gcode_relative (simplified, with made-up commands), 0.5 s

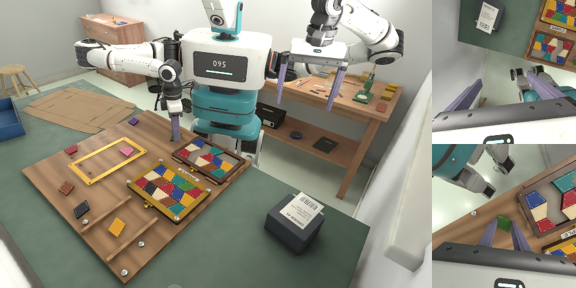R 296 -127 28, 0 -1 -100, 86 51 0, 38. L 330 300 261, 0 0 -100, 0 -100 0, 128. Base. Camera 1022 230 602, -76 -21 -61, -28 96 2

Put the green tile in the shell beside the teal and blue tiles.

T1 G91 G1 X15.3 Y53.3 Z37.4 A0.1 B0.0 C-13.1 S35.1
